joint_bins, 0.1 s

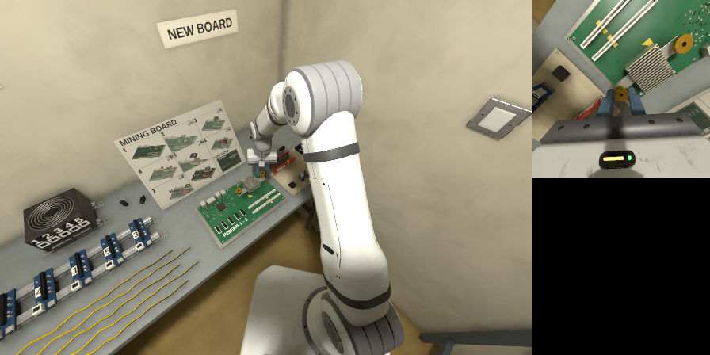R joints -32 37 101 0 42 -165, 525 288 64, 0 1 -100, -29 96 1, 26. Torso joints 524. Base. Head 11 51. Camera -1 165 694, 62 12 -78, 20 -98 0

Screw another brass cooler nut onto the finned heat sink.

128 128 128 128 128 128 51 128 128 128 128 128 128
